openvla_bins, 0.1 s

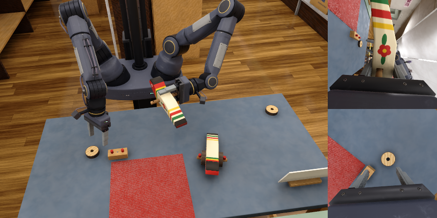R -271 119 1106, -8 86 51, -76 -38 53, 80. L -8 -47 1101, -90 34 -29, -3 -69 -72, 49. Base. Camera 1717, -5 -73 -69

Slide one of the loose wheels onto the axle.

122 133 129 127 123 128 184 128 128 128 128 128 128 90 128 128 128
